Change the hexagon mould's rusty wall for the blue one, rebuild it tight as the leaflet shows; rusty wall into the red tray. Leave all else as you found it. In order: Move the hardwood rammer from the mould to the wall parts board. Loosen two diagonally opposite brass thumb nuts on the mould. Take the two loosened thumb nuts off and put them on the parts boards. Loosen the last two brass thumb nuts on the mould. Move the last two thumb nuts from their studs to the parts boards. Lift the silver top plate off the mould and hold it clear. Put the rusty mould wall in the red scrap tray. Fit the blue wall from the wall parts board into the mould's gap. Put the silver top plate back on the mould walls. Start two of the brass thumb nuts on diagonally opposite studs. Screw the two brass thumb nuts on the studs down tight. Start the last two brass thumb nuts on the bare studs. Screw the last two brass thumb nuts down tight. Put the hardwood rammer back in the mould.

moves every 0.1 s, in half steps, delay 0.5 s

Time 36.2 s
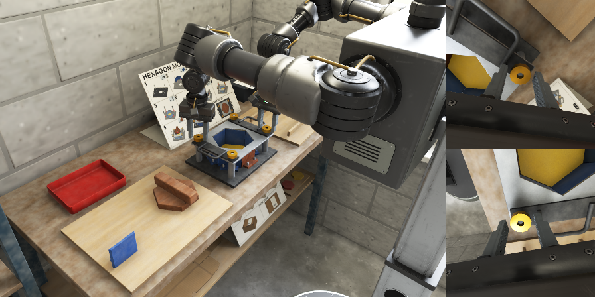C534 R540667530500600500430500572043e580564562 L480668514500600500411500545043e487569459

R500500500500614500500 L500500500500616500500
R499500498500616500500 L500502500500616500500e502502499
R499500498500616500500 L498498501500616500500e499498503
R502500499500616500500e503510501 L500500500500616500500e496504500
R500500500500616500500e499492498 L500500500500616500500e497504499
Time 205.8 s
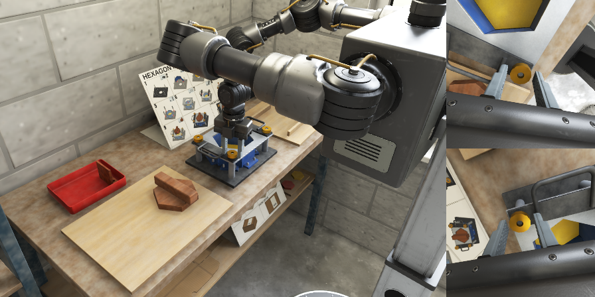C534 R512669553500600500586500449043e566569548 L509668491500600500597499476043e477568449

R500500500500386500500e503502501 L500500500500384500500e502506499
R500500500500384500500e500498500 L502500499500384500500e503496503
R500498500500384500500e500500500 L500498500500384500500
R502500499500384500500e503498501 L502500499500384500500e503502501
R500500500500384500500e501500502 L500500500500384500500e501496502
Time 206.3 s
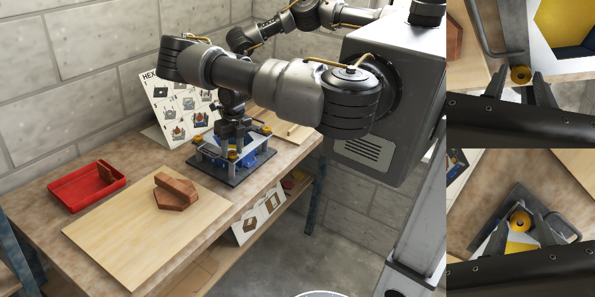C534 R512668553500600500590500543043e566569548 L509668491500600500574500568043e476574447

R500500500500384500500e501502502 L500500500500384500500
R500500500500384500500 L502500499499384498500e500496500
R500498500500386500500e500498500 L500498500500386500500
R500500500500384500500e501504502 L500500500500386500500e499502498
R500500500498384501500e505506502 L500500500500384500500e502496504
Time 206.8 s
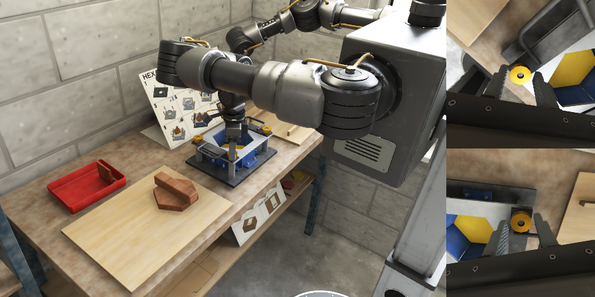C534 R512669553500600500514500599043e566569548 L509668491500600500484500599043e476574447

R500498500500384500500 L500500500500382500500
R500500500500384500500 L502500499500384500500
R502500499500382500500 L502500499500382500500e498520494
R501500497500390500500 L499498498500390500500e500496500
R500498500500428500500 L499500498500428500500
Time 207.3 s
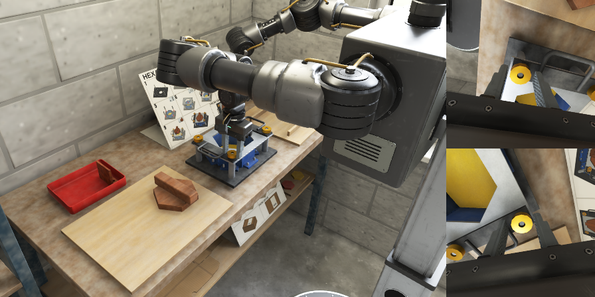C534 R512669553500600500425500566043e566569548 L509668491500600500409500542043e476574447

L500500500500470500500
R500500500500494500500
R500500500500500500460 L501500502500500500460
R500500500500500500460 L500500500500500500460
R500498500500502500461 L500500500500500500460
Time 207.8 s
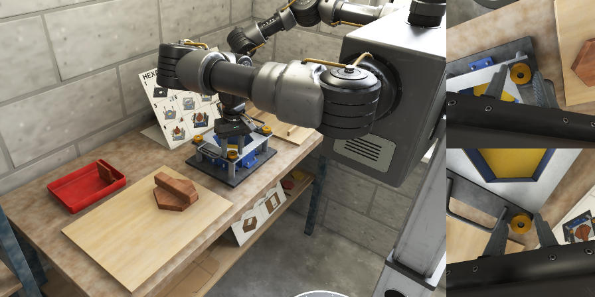C534 R512669553500600500403500477043e565563546 L509668491500600500413500450043e476575447

L500500500500500500464
R500498500500500500500
hold
hold
hold
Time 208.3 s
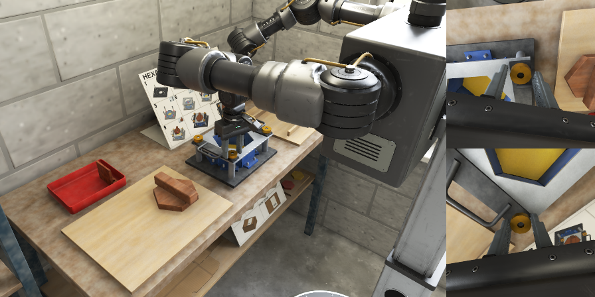C534 R512669553500600500404500471033e565563546 L509669491500600500417500445033e476575447

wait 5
R500498500500546500500 L500500500500546500500e501486502
R500498500500592500500 L500500500500592500500
R500498500500620500500e506516510 L500500500500620500500e505470507
R500498500500622500500e508532514 L499500498500622500500
R500498500500624500500 L499500498500624500500
R502498499500624500500 L499500498500624500500
R502498499500622500500 L499500498500622500500e508472510
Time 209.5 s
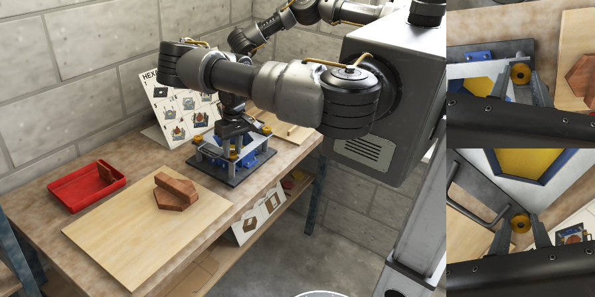C534 R512669553500600500401500489033e565566547 L509669491500600500408500461033e476573448

R502498499500622500500 L499500498500622500500
R504498498500622500500 L499500498500622500500
R503498497500622500500e503516503 L497500499500624500500
R503498497500622500500e503506501 L497500499500624500500
R503498497500620500500e498502501 L497500499500622500500
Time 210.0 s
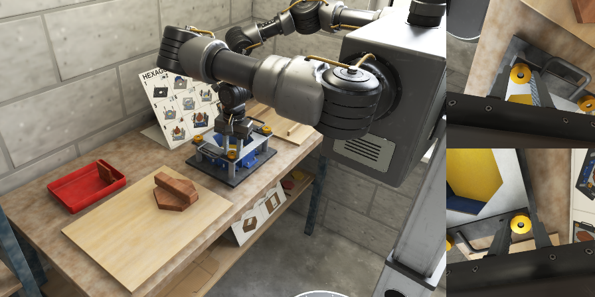C534 R511669553500600500440500580033e567573549 L509669491500600500419500559033e478567450

R503498497500620500500e503500501 L498500501501622502500
R502498495500622500500e501502502 L498500501501624502500e508486510
R502498495498624501500e499502503 L498500501501624502500
R502498495497622499500e499500498 L498500501501620502500e497504499
R502498495498622501500e498498501 L498500501503622501500
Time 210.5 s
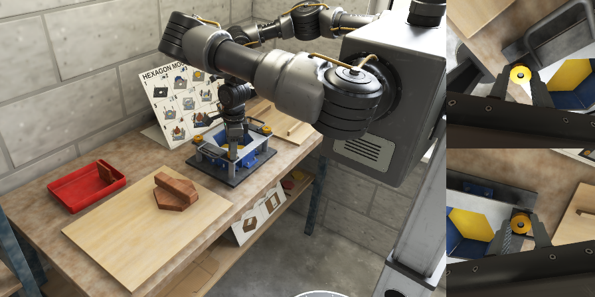C534 R511669554500600500539500592033e568577550 L509669491501600500510500600033e480561452

R501498493498620501500e500498500 L498500501502622499500e498504496
R501498493498620501500e500500500 L498500501500622500500e502498499
R500498494498618501500e500498500 L500500500500620500500e497504497
R500498494498598501500 L500500500502598499500e497506497
R500498494498574501500e498498501 L500500500502574499500
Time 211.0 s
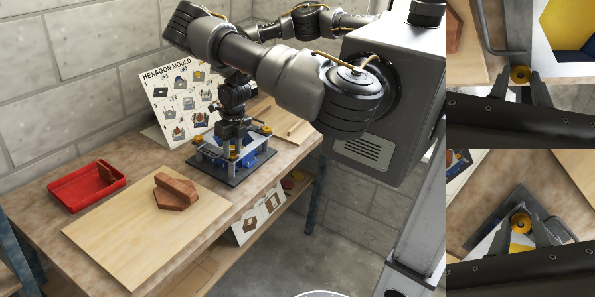C534 R512669554500600501599500513033e568577550 L509669491500600499591500542033e482559453

R498498494498560501500 L500500500502560499500
R498498494498556501500e500500500 L500498500500558500500
R498498494500558500500e502494499 L500498500500558500500e496506500
R498498496501556502500 L500498500500558500500
R498498496501556502500 L500498500502558499500
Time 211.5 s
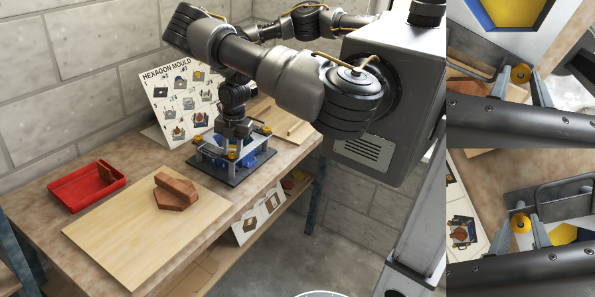C534 R512669554501600500569500428032e568577549 L509669491500600500587500452033e482559453

R498498496501556502500e499500503 L500498500500558500500
R498498496498558501500 L500498500500558500500e500498500
R500498496498554501500 L500498500500556500500e493508494
R500498496498542501500e499498503 L500498500500544500500
R500498496498530501500 L500500500500530500500
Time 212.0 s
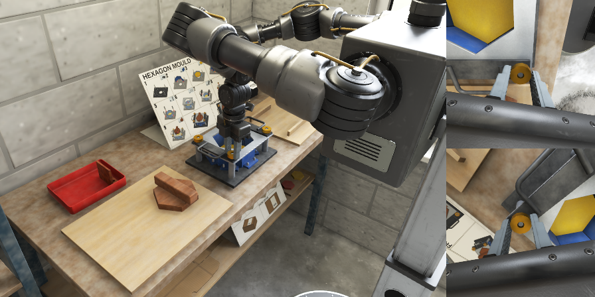C534 R512669553501600500527500404033e568578550 L509669491500600500554500416033e482558454

R500498496500522500500 L500500500500520500500
R500498496500522500500e497498499 L500500500500520500500
R500498496500522500500 L500500500500522500500
R500500500500496500500 L500500500500496500500
hold
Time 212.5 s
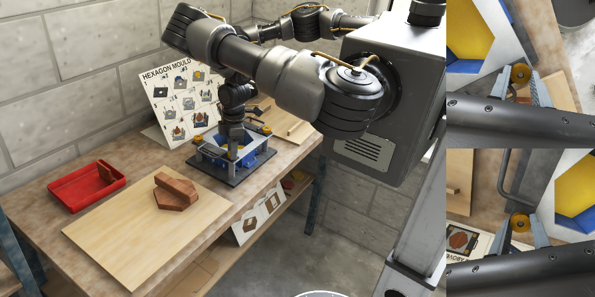C534 R512669553500600500485500401031e568577550 L509669491500600500514500401031e482559453

hold
hold
hold
L500500500500514500500
L500500500500530500500
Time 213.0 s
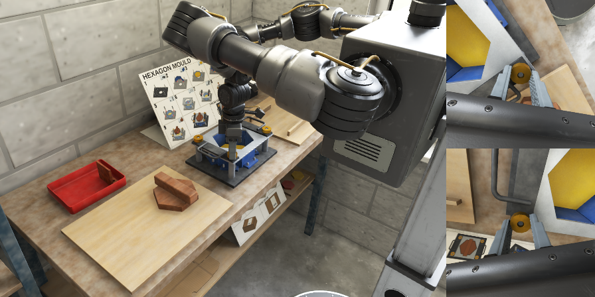C534 R512669553500600500476501403031e568577550 L509669491500600500506500400031e482559454

L500500500500544500500
L500500500500544500500
R500500500500500500500 L500500500500488500500
L500500500500472500500
hold
hold
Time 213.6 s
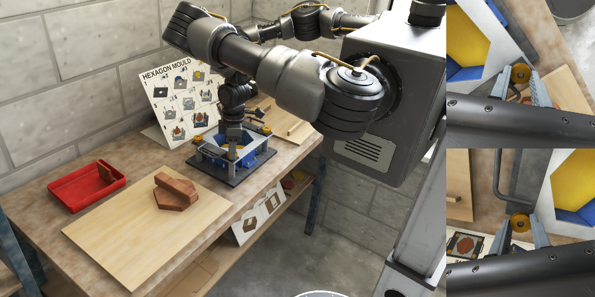C534 R512669553500600500478500403031e568577550 L509669491500600500497500400031e482558454

hold
R500500500500500500515 L500500500500496500515
hold
hold
hold
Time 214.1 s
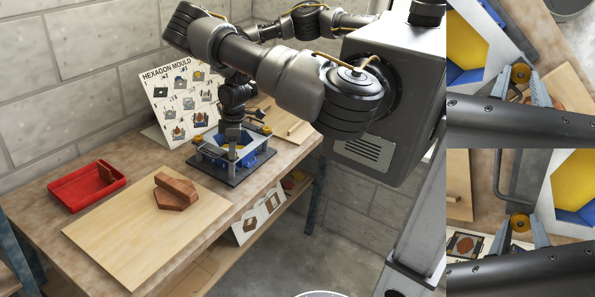C534 R512669553500600500478500402031e568577550 L509669491500600500497500400031e482558454

hold
hold
R500488500 L500490500
R500464500e500468506 L499470498500498500500
R507434501500496500500e509442518 L489446494500482500500
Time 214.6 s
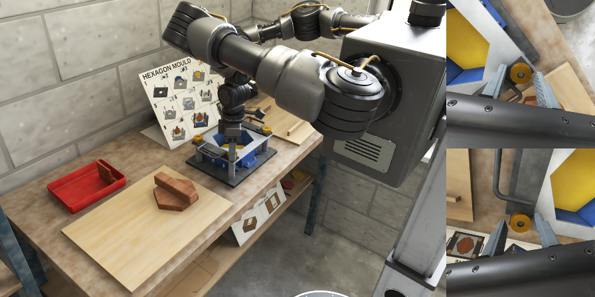C534 R512669554500600500478500402046e568577550 L509669491500600500499500400046e482558454

R520406507500490500500e525416531 L471430482500452500500
R544402512500476500534e548408543 L454434471500422500512
R574418522500460500500e574414559 L441454466500402500500
R600450528499446498500 L435480462500394500500
R615474538497438499500 L430492461500390500500
R620494540497434499500 L433500463500390500500e462512440
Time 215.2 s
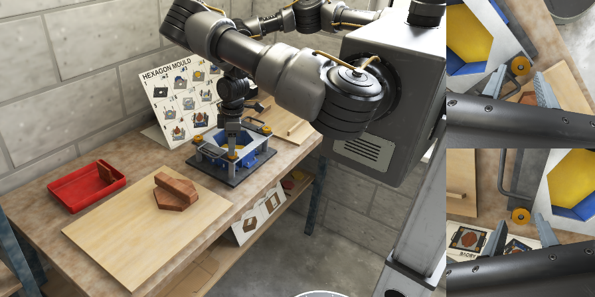C534 R513658554500600501481501402046e570567553 L506660490500600500512500401046e480552450

R624502540499432498500 L433500463498388501500e468508444
R620502535499432498500 L435500462498390501500
R620504535499432498500 L434500460500390500500
R606508532499440498500e596486530 L431506459500390500500
R579516524499456498500 L432514461500390500500
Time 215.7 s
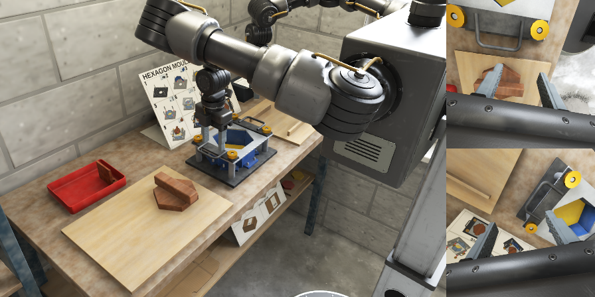C534 R536646561500600500524500403080e592553568 L490654481500600500585500447058e469551434

R549516515499472498500 L433532463498394501500
R522512506 L439556467499404503500
R505504502500496500500 L455570473501426502500
L474566485501458502500
L489546494500484500500e499528503
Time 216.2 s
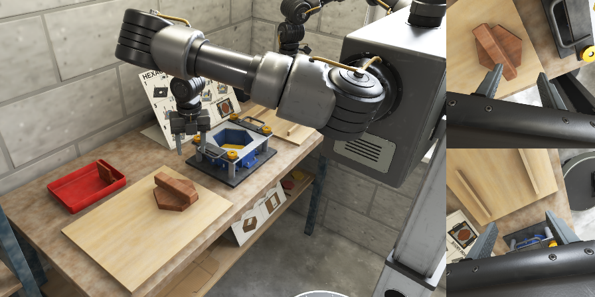C534 R562648570500600500569500428080e616550577 L474655471501600500593499536058e463555419

L500522500
hold
hold
hold
L499516498
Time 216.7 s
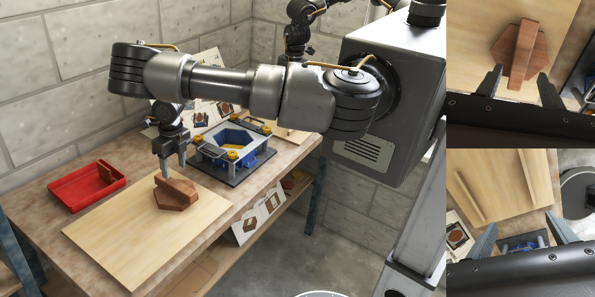C534 R565649570500600500573500432080e619550578 L464669466500600500561500579058e460567414

L500534500500502500500
L500548500
L501548502501502502500
L500544500
L500540500
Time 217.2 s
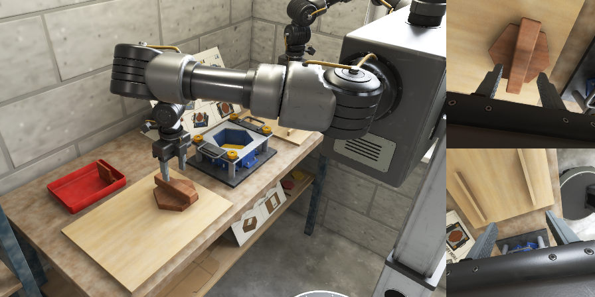C534 R565649570500600500573500432080e618550578 L465670466500600500562500579058e460568415

L499532498
L500522500
L500510500
hold
hold
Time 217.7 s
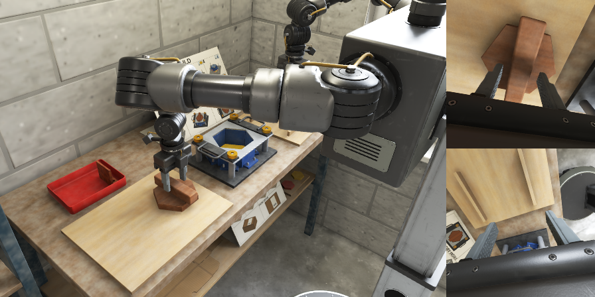C534 R565649571500600500573500432080e618550578 L465681466500600500562500578058e461575417

L502500499500500500460
L500500500500500500460
L500500500500500500460
L500500500500500500460
L502500499500500500460
hold
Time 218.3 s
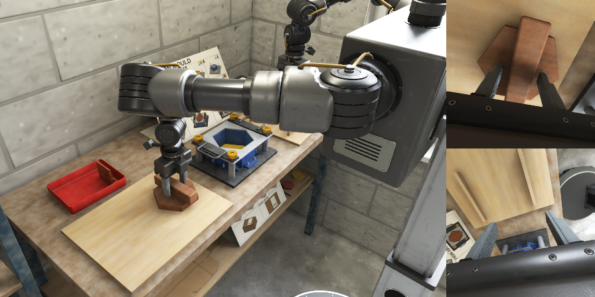C534 R565649570500600500573500432080e618550578 L465684466499600500563500578058e461578418

hold
hold
L500500500
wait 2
L500482500
L500462500
L500426500
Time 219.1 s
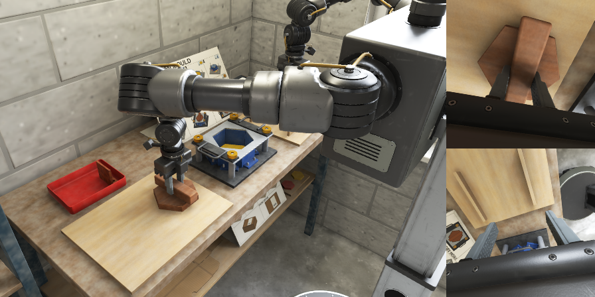C534 R565649570500600500573500432080e618550578 L465685466499600500563500578034e461578418

L501398502e495428483
L503380503e495414483
L508380510e501420491
L525390529501500502500e507430508
L542408550503500503500e518440534
L560438573503500503500
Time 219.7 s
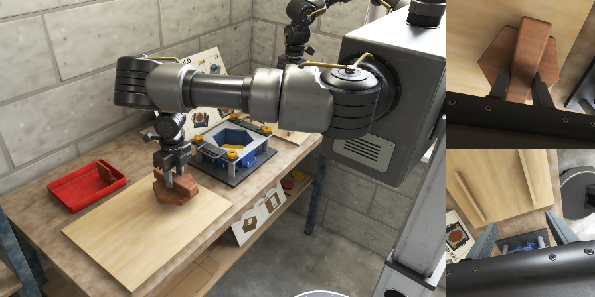C534 R565649571500600500573500432080e618550578 L465673466500600500562500578034e460570415

L570464588504500505500
L577486594504500505500
L577494594504500505500
L577496594504500505500
L579498593505500507500
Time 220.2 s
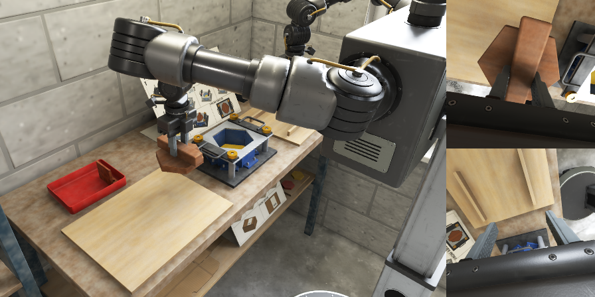C534 R565649570500600500573500432080e618551578 L472649475498600502562500578034e463554419

L579498593505500507500e566500594
L578498591505500507500e570502588
L576506592504500505500e576508586
L574520586504500505500e578522580
L555540566504500505500e564532562
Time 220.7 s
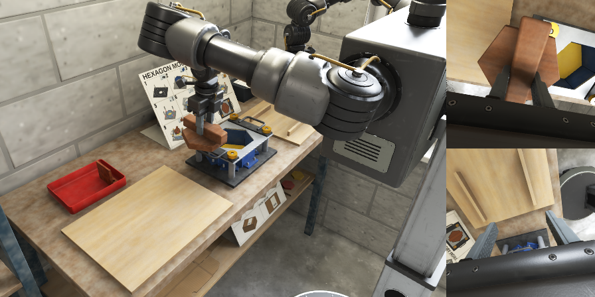C534 R565649570500600500573500432080e618550578 L490648498493600505562500578034e474554443

L540558544
L517558521
L505546507
L497522499503500501500
hold
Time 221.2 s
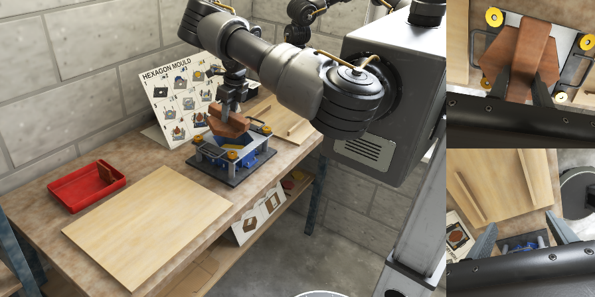C534 R565649571500600500573500432080e618550578 L508652519489599508562501578034e492558463

hold
L501498497
hold
hold
hold
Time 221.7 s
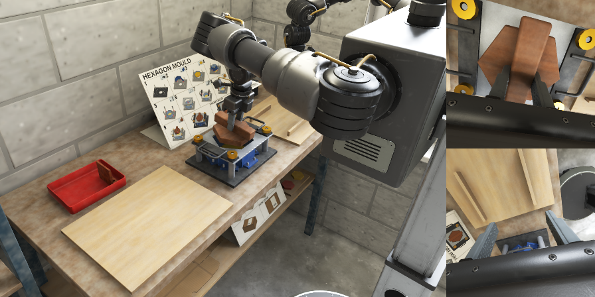C534 R565649571500600500573500432080e618550578 L510661522488599509562500578034e496565467

L500502500
L500506500
L502510499499502498500
L500510500
L500510500500500500500
L503506497
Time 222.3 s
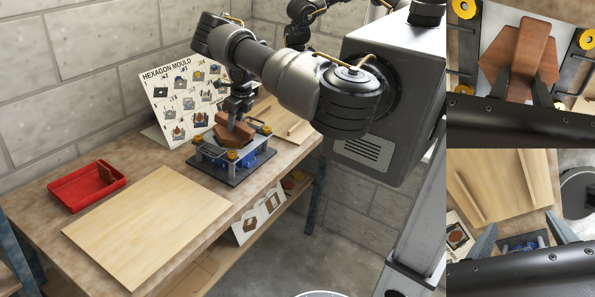C534 R565649571500600500573500432080e618550578 L510661522488599509562500578034e496566467

L507504495500500500500
L505504496496500495500
L500506500492500490500
L498508501491500489500
L498508501491500489500
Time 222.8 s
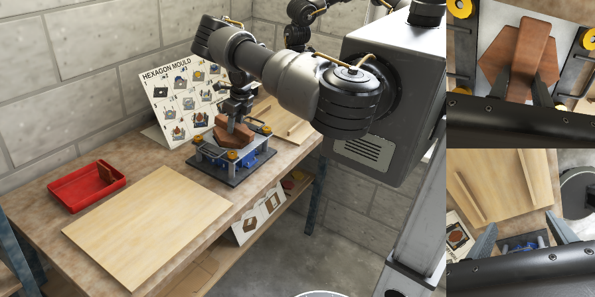C534 R565649571500600500573500432080e618550578 L510664522489599509563500578034e496568467

L498508501491500489500
L498506501493500492500
L500508500
L500508500
L498510501
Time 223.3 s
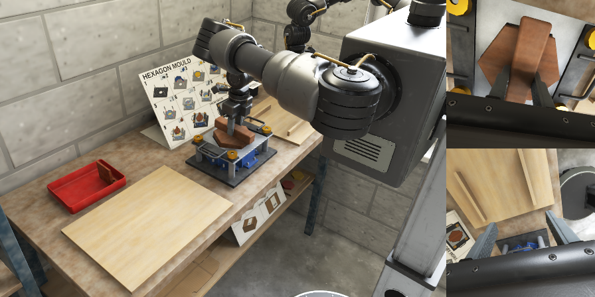C534 R565649571500600500573500432080e618550578 L511666522495600504562500578034e497570468

L498510501
L500510500
L500508500
hold
hold
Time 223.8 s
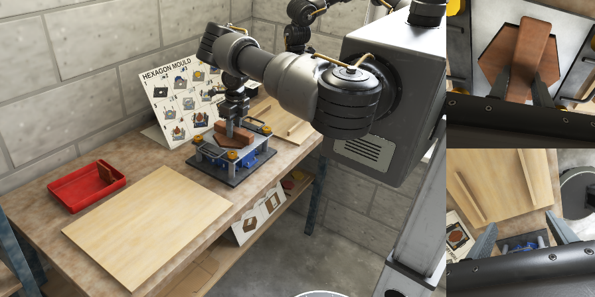C534 R565649571500600500573500432080e618550578 L510669522499600500563501578034e499573469

hold
L498498501
hold
hold
hold
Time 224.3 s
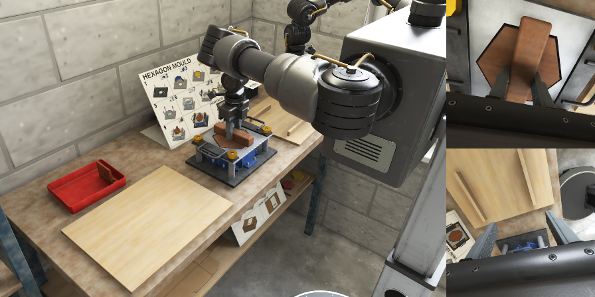C534 R565649570500600500573500432080e618550578 L510671523500600500563500578034e499574469

hold
L502500499500500500524
hold
hold
hold
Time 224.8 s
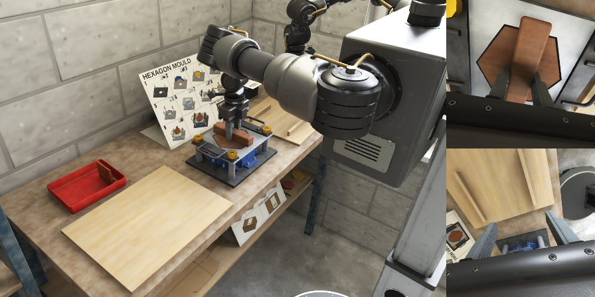C534 R565649571500600500573500432080e618550578 L510670523499600500562501578034e499573469

hold
hold
L500492500
L499472498
L499444498
L499414498
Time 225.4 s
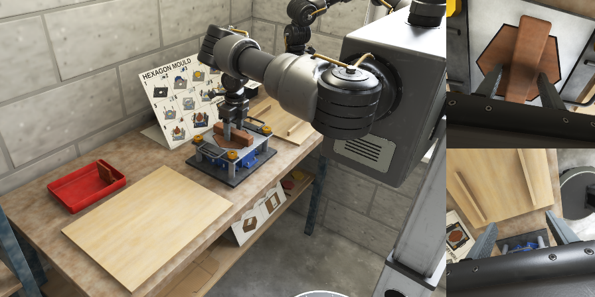C534 R565649571500600500573500432080e618550578 L510671523499600500563501578058e499574469

L502394499
L501384497
L495386487e492406480
L485396467e479404463
L472416442499500498522
L460452417e437446426
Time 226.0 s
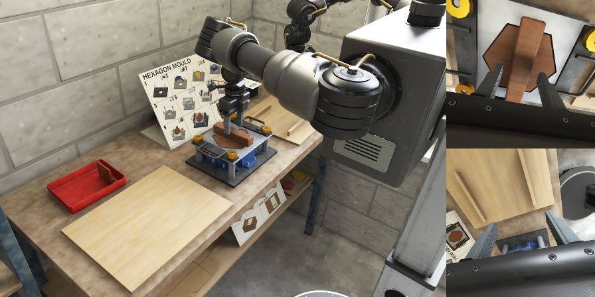C534 R565649571500600500573500432080e618550578 L510658523499600500562500578058e497563467

L448478400e431456416
L445498393e430472412
L454508404e438490422
L467516429
L481518458
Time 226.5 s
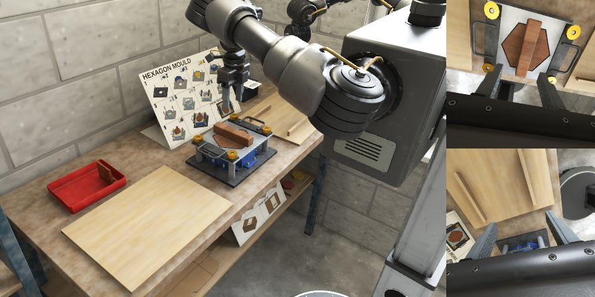C534 R565649571500600500573500432080e618550578 L507634515500600500563500578058e489544457

L493512483
hold
hold
hold
R491498482500500500466
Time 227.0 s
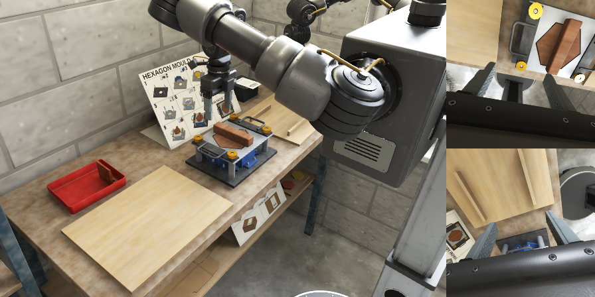C534 R565649570500600500573500432080e618550578 L496634493500600500562500578080e476541440

R476498462
R461500436
R450500419
R443500409
R441498408e417496467 L499500498
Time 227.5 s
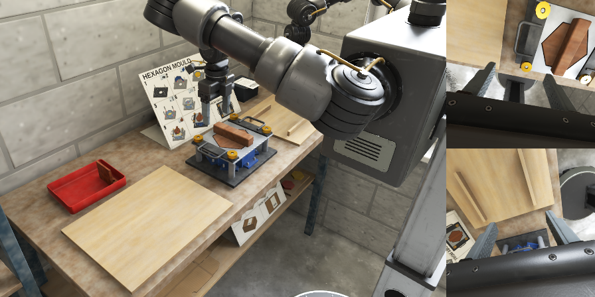C534 R565649570500600500573500432080e618550578 L496635493500600500562500578080e476541440

R442502405
R445506408
R447518412
R451530423
R467542446
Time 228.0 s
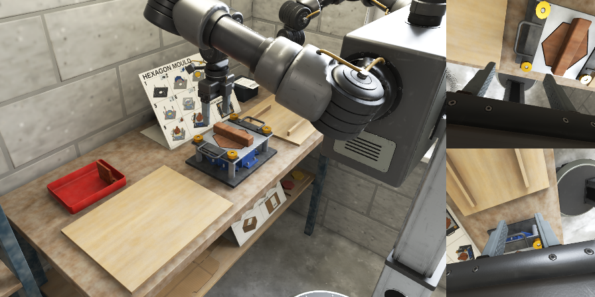C534 R554649553500600500573500432046e602551573 L496635493500600500562500578080e476541440

R482540473
R494528491
hold
hold
hold
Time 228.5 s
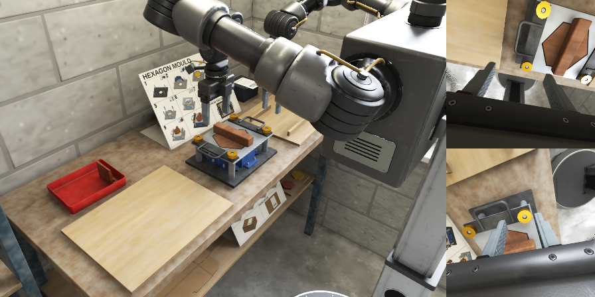C534 R542653532500600500573500432046e584556563 L496635492500600500563500578080e476541440

hold
R500516500e497502499
R503532501e495518498
R503544503e492528497
R502542504e496530500
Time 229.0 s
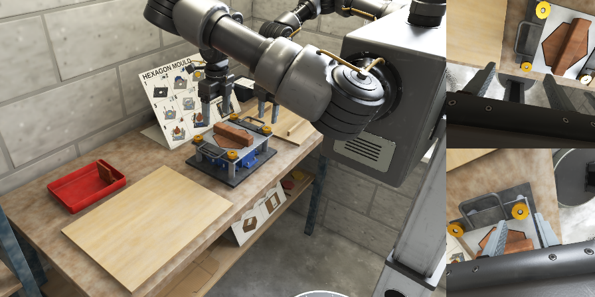C534 R540658530500600500573500432046e582559562 L496635493500600500563500578080e476541440

R501534502e495524498
R502524499e497520499
R499510498503500501500
hold
R500500500
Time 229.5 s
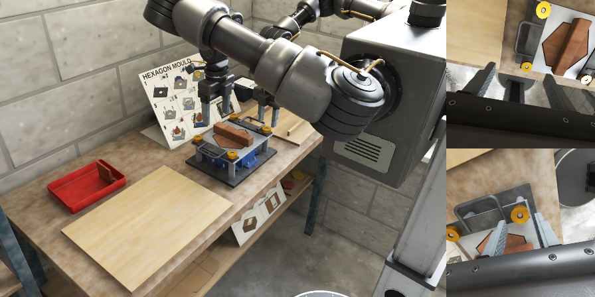C534 R540664530500600500573500432046e581563562 L496635492500600500562500578080e476541440

R502500499500500500460
R502500499498500501460
R500500500498500501460
R500500500500500500466
hold
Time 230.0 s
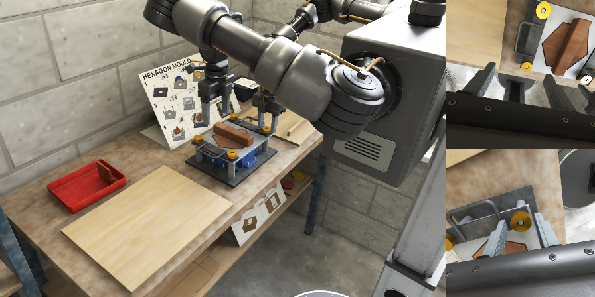C534 R540668530500600501573501432046e581565562 L496635492500600500562500578080e476541440

hold
hold
hold
hold
R502502499
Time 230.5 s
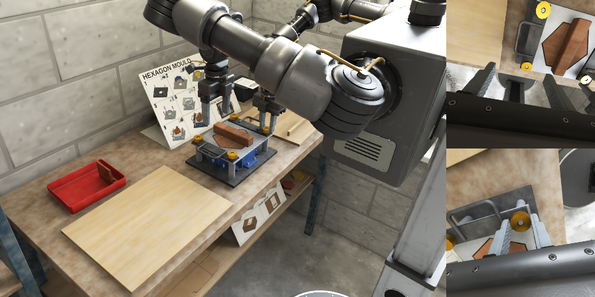C534 R540668530500600500573501432033e581565562 L496635492500600500563500578080e476541440

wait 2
R502502499500504500500
R502502499500510500500
R500502500500514500500
R502502499500514500500
R502502499500514500500
R502502499499514498500
R502502499499514498500
R502502499500514500500
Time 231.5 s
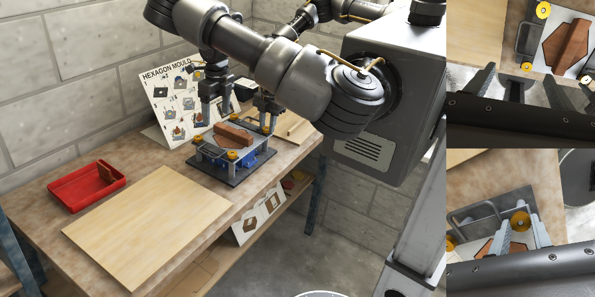C534 R540668530500600501570501429033e581566562 L496635492500600500562500578080e476541440

R502500499500514500500
R502500499500514500500
R502500499500512500500
R502500499500512500500
R502500499500512500500
